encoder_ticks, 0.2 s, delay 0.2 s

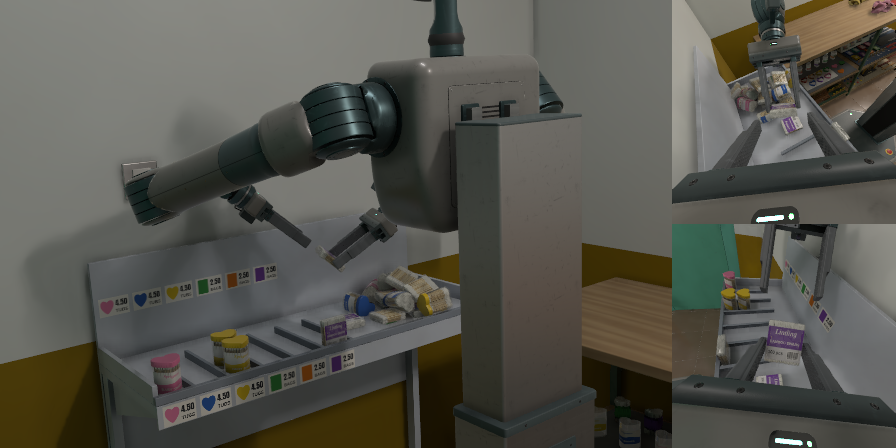R joints 48 52 -72 111 -99 29 -26, 583 -97 176, 31 78 -55, 94 -35 4, 66. L joints 69 29 -76 84 -66 66 -68, 609 -16 242, -24 -71 -66, -93 35 -4, 86. Torso joints 920. Base. Camera -991 999 630, 80 -56 -19, -58 -81 -5
2600,2643,1224,3315,922,2379,1748,66,2829,2373,1183,3000,1296,2800,1272,86,920,0,0,2048

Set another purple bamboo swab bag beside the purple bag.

2600,2643,1224,3316,921,2379,1749,63,2797,2334,1177,2974,1285,2779,1245,78,920,0,0,2048
